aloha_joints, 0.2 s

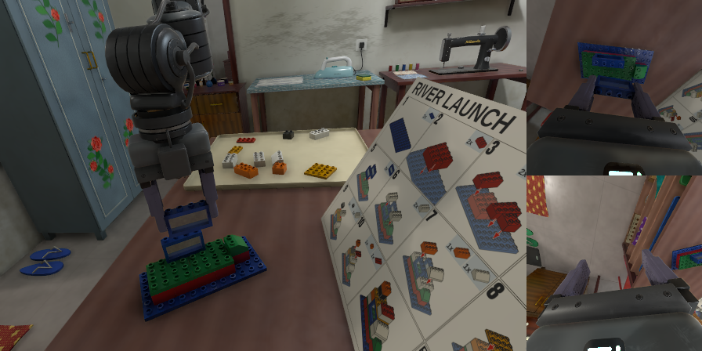R joints -22 5 -16 119 -15 -96 31, 281 -146 212, 0 0 -100, 0 100 0, 94. L joints 4 2 -9 81 -27 -84 36, 434 173 124, -1 0 -100, -1 100 0, 63. Torso joints 664. Base. Camera 809 172 351, -85 28 -45, 35 93 -9
[0.071, 0.039, -0.149, 1.405, -0.470, -1.464, 0.621, 0.66, -0.387, 0.081, -0.271, 2.075, -0.269, -1.684, 0.549, 1.00, 0.664, 0.000, 0.000, 0.000]

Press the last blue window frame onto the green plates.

[0.136, 0.030, -0.187, 1.310, -0.407, -1.433, 0.663, 0.55, -0.388, 0.080, -0.270, 2.075, -0.269, -1.684, 0.548, 1.00, 0.664, 0.000, 0.000, 0.000]
